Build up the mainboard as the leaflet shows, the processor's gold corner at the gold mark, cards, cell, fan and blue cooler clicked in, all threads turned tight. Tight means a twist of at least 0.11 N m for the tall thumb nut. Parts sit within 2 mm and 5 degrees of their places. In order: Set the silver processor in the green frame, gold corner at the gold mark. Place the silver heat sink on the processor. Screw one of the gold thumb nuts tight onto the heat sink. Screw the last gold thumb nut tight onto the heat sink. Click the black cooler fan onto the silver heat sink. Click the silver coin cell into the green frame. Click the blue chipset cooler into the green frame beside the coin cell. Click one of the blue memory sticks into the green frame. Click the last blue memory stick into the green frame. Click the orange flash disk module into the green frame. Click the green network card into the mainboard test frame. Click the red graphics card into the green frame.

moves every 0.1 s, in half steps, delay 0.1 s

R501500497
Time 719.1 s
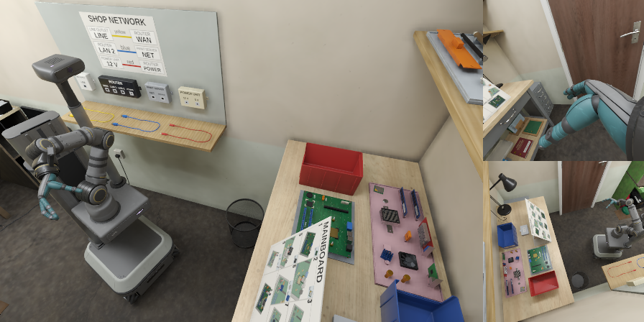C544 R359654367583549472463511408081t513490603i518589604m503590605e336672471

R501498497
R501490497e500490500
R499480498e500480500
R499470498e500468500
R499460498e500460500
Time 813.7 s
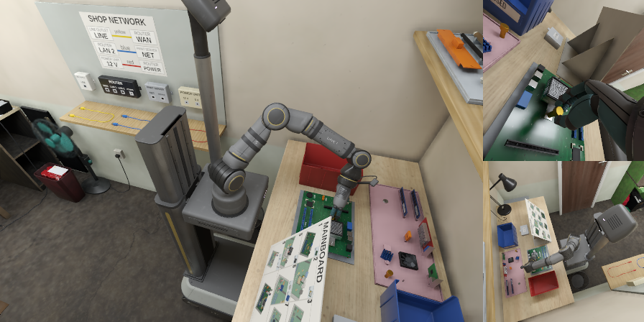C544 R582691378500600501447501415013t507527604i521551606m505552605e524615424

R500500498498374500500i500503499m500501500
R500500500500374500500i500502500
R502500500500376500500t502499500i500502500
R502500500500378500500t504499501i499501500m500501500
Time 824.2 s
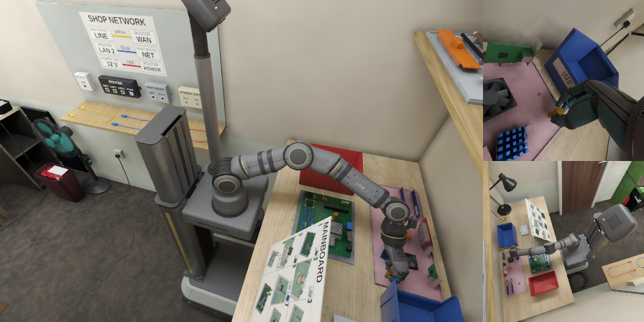C544 R612699328500600500503500400014t513524605i520551605m506550606e543633394

Rt500501500i500495500
Rt500504499i500499499m500498499
Rt500508498i499498499m500496499
R500498500t500507498i499499499m500497499
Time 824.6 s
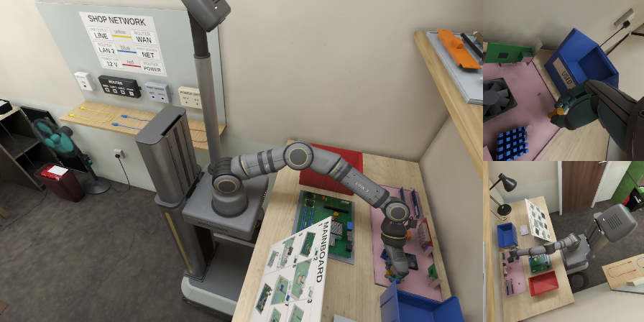C544 R612699328500600500503500400013t513524605i520548606m506550605e543633394

R500484500i499498499
R498470500t501507498i499497499m499496498
R489462505494494491500
R475466514489488482500
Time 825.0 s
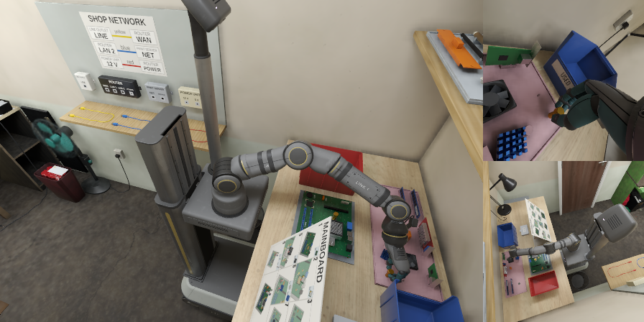C544 R612696328500600500503500400011t513526604i520549605m506550605e543632394

R459472526483480473500i500496499
R444478534481476474500t500507498
R430480544482474478500t500509498i499495498m500496498
R420482550484472483500t500510497m500495498
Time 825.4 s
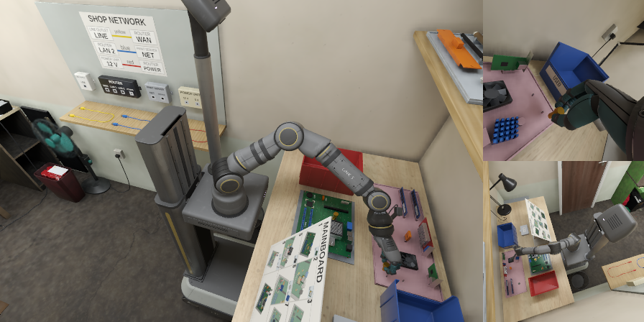C544 R606691332515599491513489401011t513526604i520548605m505550605e534619405

R411480557487470491500
R407480560491468498500
R413482556493466504500
R422484550494466508500
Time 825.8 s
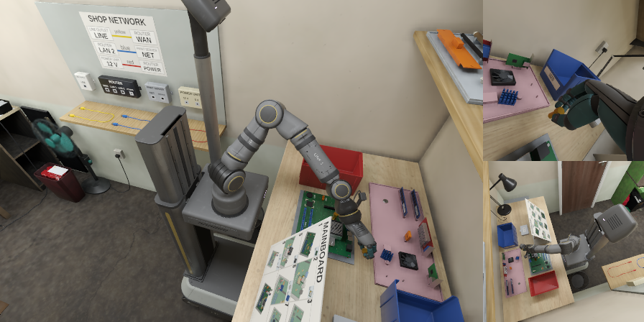C544 R591687342525596487530479407010t513526604i519548605m505550605e519608418

R438486540497468513500
R450488531503472522500
R464494521507474529500
R475498514512476532500
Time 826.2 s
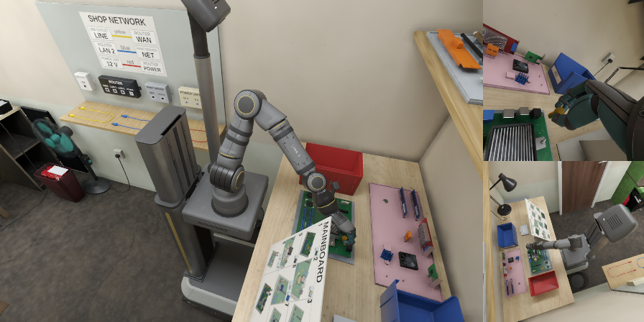C544 R578684351521597490550480416010t513527604i519548605m505550605e504601419

R485504508511480530500t500506498i500497499m500496498
R490508502512482526500
R496508501508488517500
R500508500
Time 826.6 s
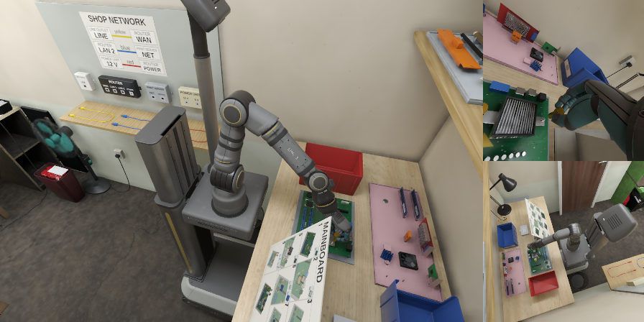C544 R574685353503600498564497423011t513526604i520548605m505549605e496596403

R502508500
R502508500
R500506498
hold
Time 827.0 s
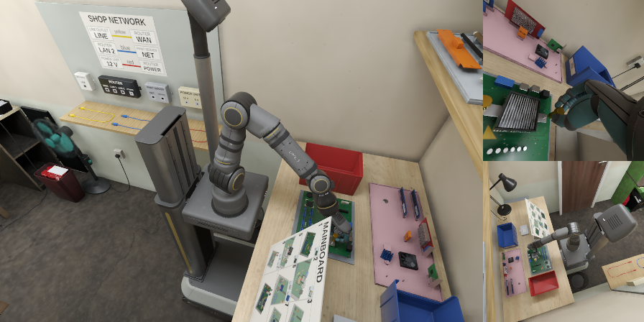C544 R573686353500600500566500425011t513526604i520548605m505549605e497596402

R500502500
R502502500
hold
hold
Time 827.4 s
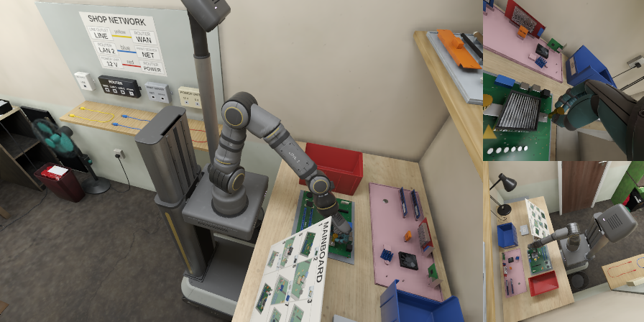C544 R573687353500600500566500425011t513526604i520548605m505549605e497596402

R500500498
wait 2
R501504498
R502508500
R502510500
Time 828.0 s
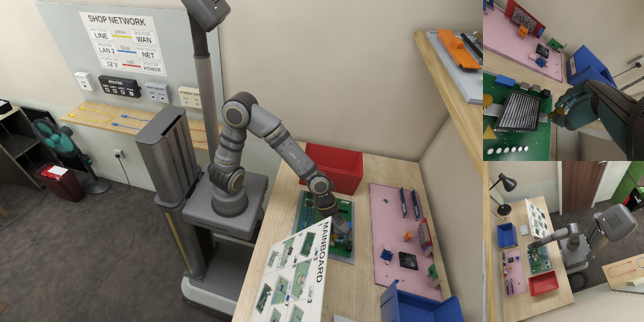C544 R573687353500600500566500425011t513526604i520548605m505549605e498596403

R502510500
R500512498
R500514498
R498514499
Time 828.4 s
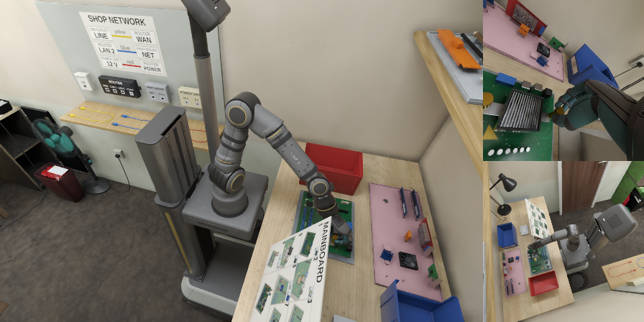C544 R574689353500600500566500425011t513526604i520548605m505549605e500597404

R498512499
hold
R500504498500500500500
R498502499t501508499i499496499
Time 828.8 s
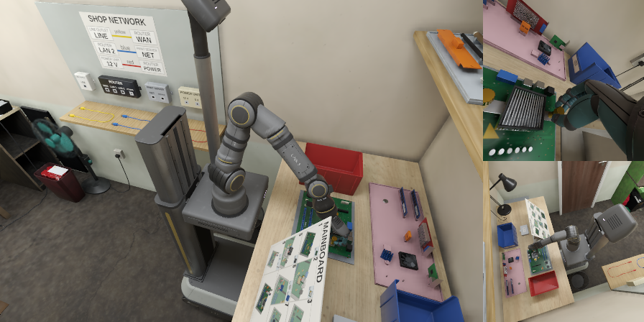C544 R573692353500600500566500425010t513526604i520548605m505550605e501597405

Rt501509498i499495498m500495498
Rt501510497
R498502499500506500500t501511497i498494498m500494498
R500502498500532500500t501514496i498493498m499493497
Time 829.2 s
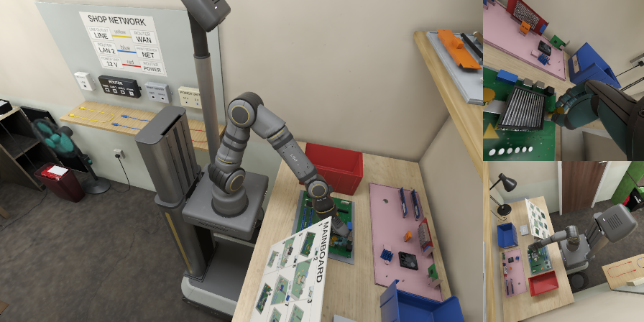C544 R573692353500600500566500425010t513527604i520548605m505550605e501597405

R500502498500564500500
R500500498500596500500i499492497
R498500499500614500500m500493497
R498502500500624500500
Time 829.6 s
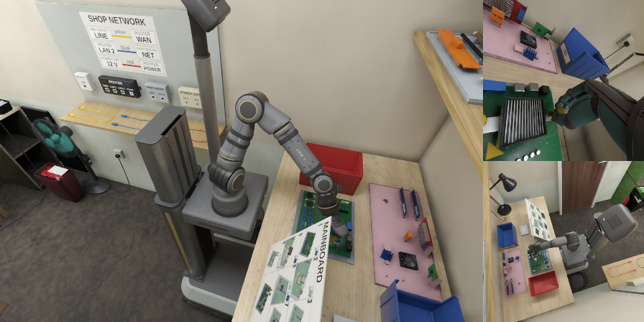C544 R573691353500600500537500407009t513527604i520548605m505549605e508601415

R500502500500624500500
R500502500500624500500
R500502500500624500500
R498502500500624502500
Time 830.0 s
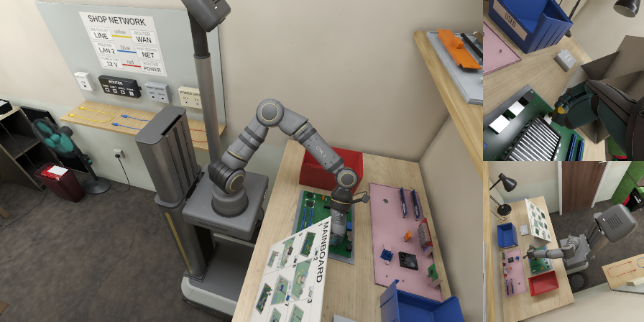C544 R573691353501600500459500409009t513527604i520548605m505549605e525615424

R500502500502624501500
R500502500502624500500
R500502500502618500500
R500502500502586500500
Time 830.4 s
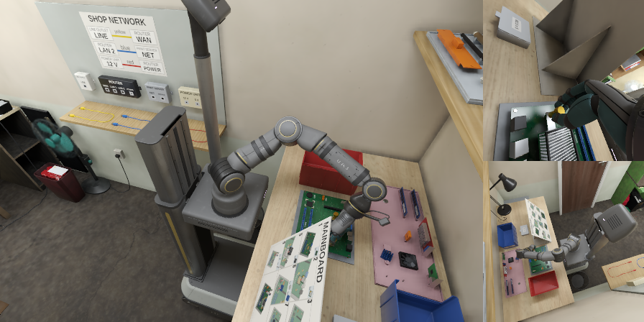C544 R573691353500600499406500466009t513527604i521548605m505550605e539628414

Rt501510497i498495498m500494498
R500502500500488500500t500504499i499498499m500498499
R500502500500442500500t500499500i500501500m500501500
R500500502500404500500t500499500
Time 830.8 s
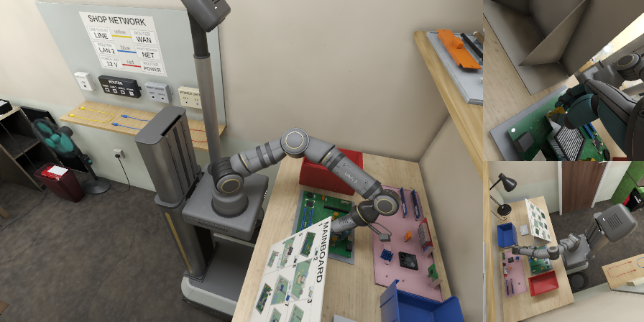C544 R573692353500600500400500500010t513527604i520548605m505550605e542631407

R500500500500384500500t499498500i500501500m500502500
R500498500500374500500t499498500i500502500m500503500
R500498498500372500500t500497500i500502500m500503500
R500496498500370500500t500499500
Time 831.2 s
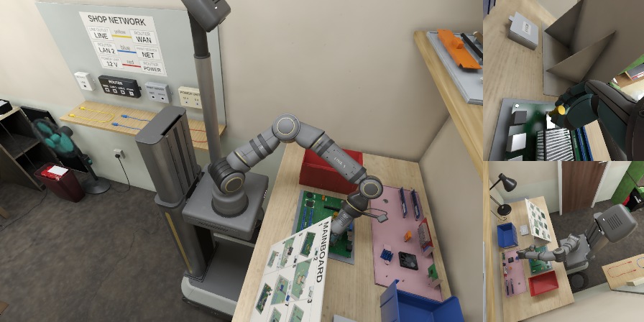C544 R573692353500600500420500439015t513524605i521551605m505552605e534623419

R500496498500370500500i500501500
R500498500498372500500i500502500m500501500
R500500498498374500500
R500502500500374500500
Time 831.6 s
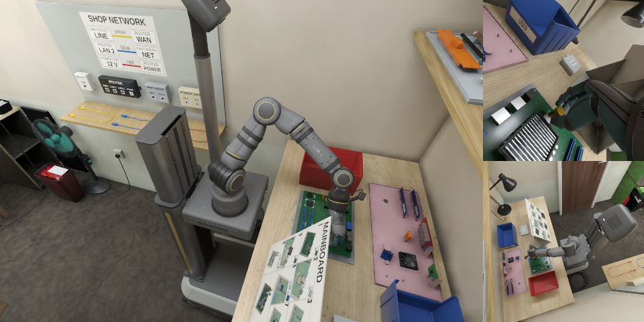C544 R573691353500600500490500400018t513523605i521553605m505554605e518609422

R500502500500382500500t500503500i499497500m500498500
R500500500500414498500t500505500i499495500m500496500
Rt500505500i500495500m500496500
R502500500500514500500t500505500i500498500m500496500
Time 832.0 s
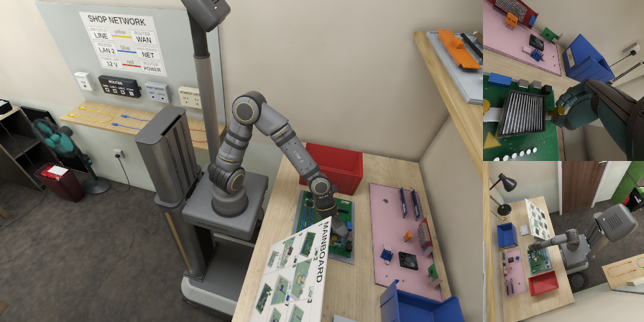C544 R573692353500600500560500420014t513526605i520552605m505553605e503598408

R502500500502560500500t500500499i500500499
R502500500500594500500t500506498i499496499m500498499
R501500498500614500500t501513496i499493498m500496498
R502500500500622500500t502517494i498491497m499494496
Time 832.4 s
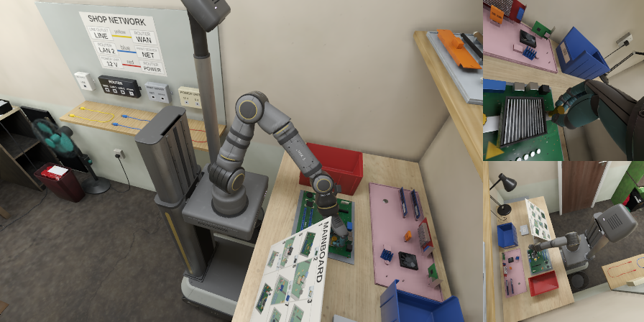C544 R573692353500600500536500407012t512526604i520551605m505551605e508601415

R500500500500624500500m499494497
R500500498500624500500t504516494
R500500498500626500500t504516495
R500500498500626500500m500494497
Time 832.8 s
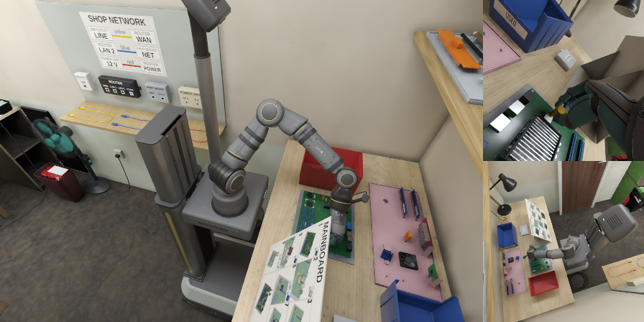C544 R573692353500600500459500409009t511528604i520550605m505550605e525615424

R500500498502624500500
R500500498502624500500
R498500499502618500500
R498500499502586501500
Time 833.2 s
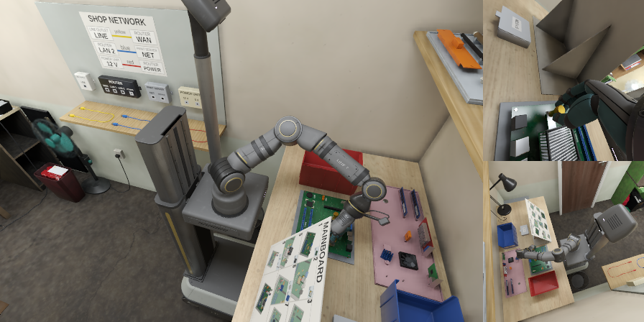C544 R574692353501600499406500466009t512529604i520550605m505550604e539628415

Rt503511496i499493498m500495498
R498500499500486500500t501504499i500498500m500498500
R498500499500442500500t500499500i500501500m500501500
R500498500500406500500i500502500m500502500
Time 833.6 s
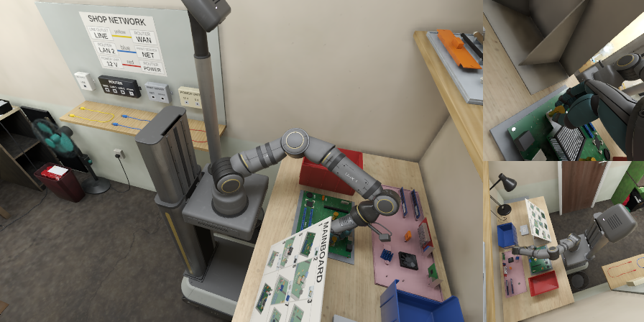C544 R573692353500600500400500503010t512528604i520550605m505550604e542631407

R500498498500386500500t500499500i500502500m500503500
R500498498500376500500t500498500i500503500m500503500
R498498499500374500500e424436560
R500498500500374500500
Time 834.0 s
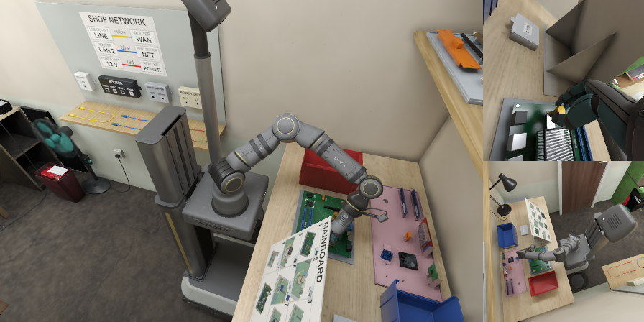C544 R573692353500600500421500438015t512525605i520553606m505553605e534623419

R500498500498374500500t500499500
R500498498498374500500i500501500
R500500498500374500500m500501501
R500502498500376500500
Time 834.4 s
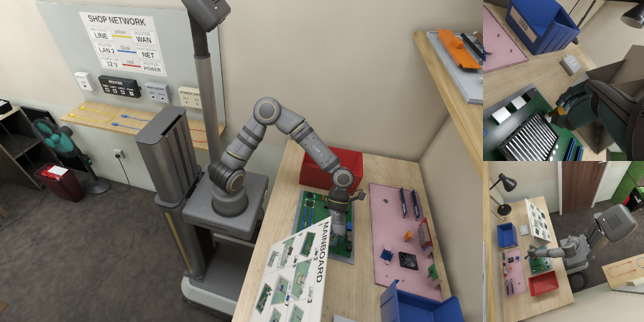C544 R573691353500600500491500400018t512524605i520555606m505554605e518610423

R500502500500382500500t500503500i500496500m501498501
R502500500500414498500t500505500i500494500m501495500
Rt500505500i499494500m500494500
R501498498500514500500i499497500m500494500
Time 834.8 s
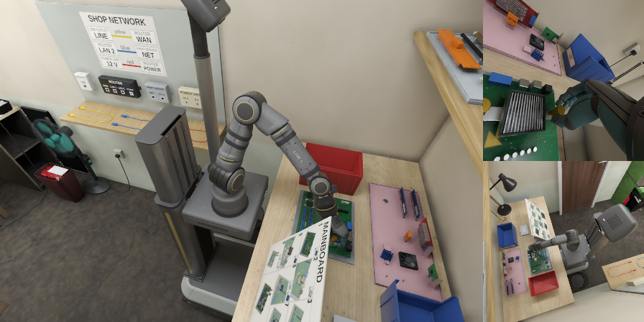C544 R573692353500600500560500420014t512526605i521552606m506553606e503598408

R502500500500558500500t501504499i499497499m500498499
R502500500500594500500t501511497i499495498m500497498
R502498500500614498500t502516494i499492497m499494496
R502498500500624500500t503517494m499493496
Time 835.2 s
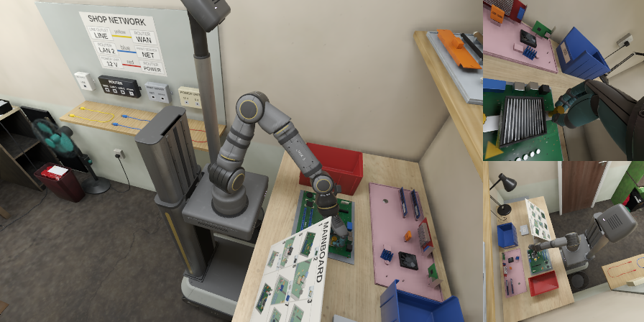C544 R573692353500600500537500407011t512527605i520550606m506550606e509602416

R500498498500626500500t503517494i498491497m499492496
R500500498500626500500
R500500498500624500500m500493497
R500500498500624500500
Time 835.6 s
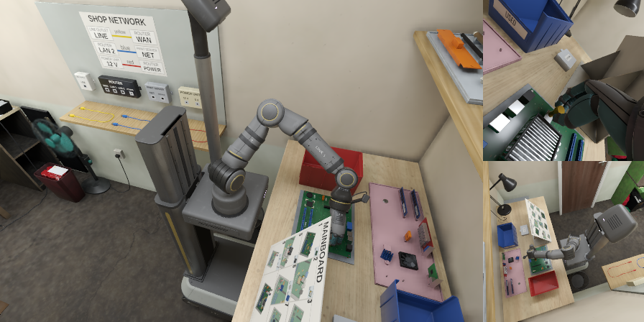C544 R573692353500600500459500409009t511528604i520550606m505549605e525616425

R500500498500626500500
R500500498502626500500
R500500498502618500500
R500498498502584500500
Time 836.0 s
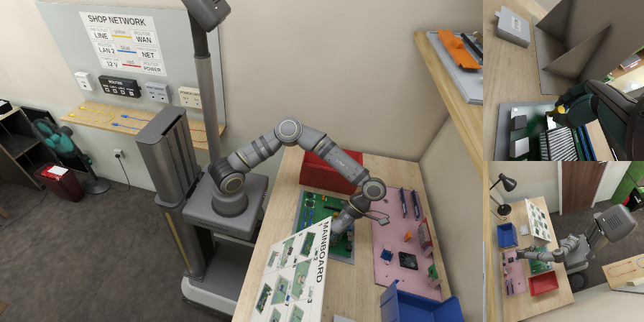C544 R573692353500600499410500457009t511528604i520550606m505549605e539629415

R500498498502548500500
hold
R498498499500506500500
hold
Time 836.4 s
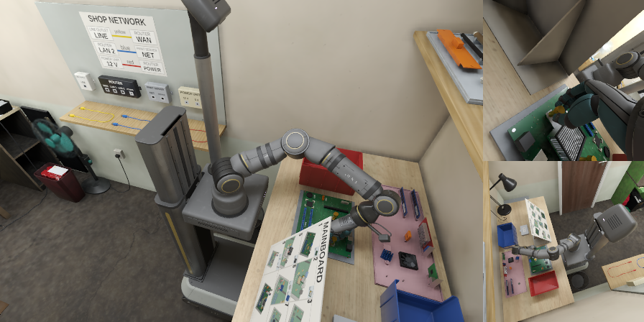C544 R573692353500600500400500506009t511528604i520550606m505549605e543633407

hold
R500496498t503513496i499493498m500495498
R500494498500494500500t501504499i500498499m500498499
R500494498500468500500t500499500i500501500m500501500
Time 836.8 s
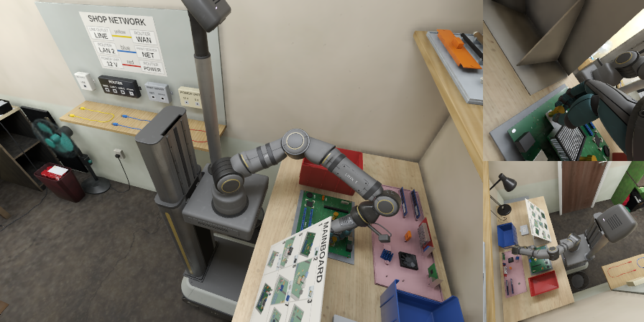C544 R573692353500600500400500506010t511528604i520550606m505550605e543633407

R500496498500436500500t500499500m500501500
R500496498500406500500t500498500i499502500m500502500
R500498498500386500500t500498500i500502500m500502500
R500498500500378500500t500497500i500504500m500503500
